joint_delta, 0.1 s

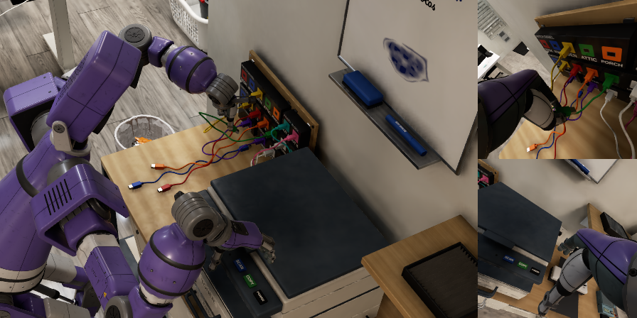R joints 64 87 29 99 -89 115 -172, 340 -481 459, 0 0 -100, 100 0 0, 96, tips 15 -12 123, 21 106 124, 4 106 125, -13 107 122. L joints 134 28 -101 91 75 -101 128, 583 146 220, 2 -12 -99, -39 -92 10, 2, tips 17 -35 124, 16 -60 125, 7 -45 62, -11 -44 56. Torso joints 364. Base. Camera -61 -1308 1675, 30 64 -71, 92 -38 4

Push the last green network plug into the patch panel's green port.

L501486493501440481645498t503480493i504520492m500500501r500500500
